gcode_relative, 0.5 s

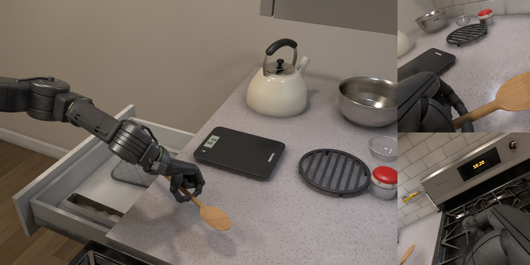R 446 16 390, 30 87 -39, 92 -37 -11, 81, tips 13 -10 103, 18 89 104, 3 90 105, -11 90 102, -24 88 86. L 648 429 190, 34 -15 -93, -40 -92 0, 2, tips 14 -26 90, 16 -44 92, 6 -38 53, -8 -35 48, -18 -34 43. Camera 964 -161 819, -38 74 -56, 89 45 -1

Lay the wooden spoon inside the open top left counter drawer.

T1 G91 G1 X0.3 Y0.0 Z-0.1
T2 G91 G1 X-47.5 Y11.3 Z3.0 A0.4 B1.0 C-0.4 S0.0
